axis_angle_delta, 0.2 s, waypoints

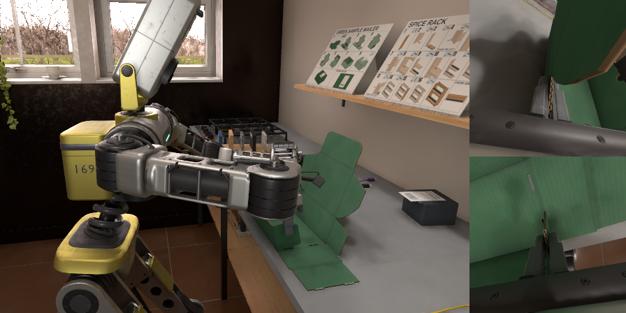R 424 -56 66, 11 4 -99, 12 -99 -2, 7. L 515 173 52, 8 -96 -29, -94 -17 31, 2. Base. Camera 221 -887 511, 7 96 -28, 100 -7 1

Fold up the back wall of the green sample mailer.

right position: -0.6 1.8 -0.1; rotation: -0.21 -0.17 0.96 24.4; gripper: 0.8
left position: 0.0 -0.1 -0.1; rotation: 0.82 -0.30 -0.49 0.8; gripper: 0.0
base: 0.0 0.0 0.0
